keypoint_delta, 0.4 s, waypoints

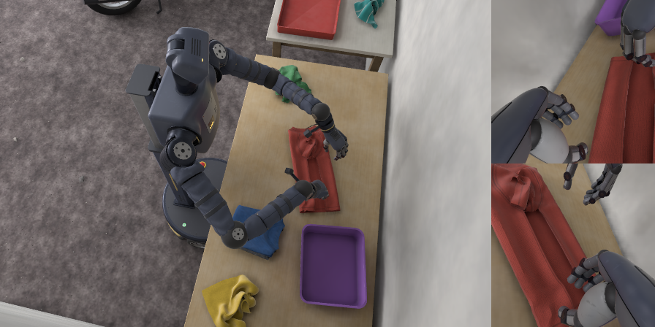R 241 1535 620, -8 100 -6, 81 10 58, 36, tips 15 21 124, 21 72 125, 4 72 126, -13 73 122, -28 75 109. L 338 1496 799, 2 100 -2, -72 2 69, 36, tips 15 -21 124, 21 -73 126, 4 -72 125, -12 -72 122, -27 -75 109. Base. Camera 2382, -2 89 45, 100 2 0

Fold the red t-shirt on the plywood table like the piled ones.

R475495482538505496494496523t500500500i500500500m500500500r500500500l500500500 L503505428502498515490501493t500500500i500500500m500500500r500500500l500500500 B500500500
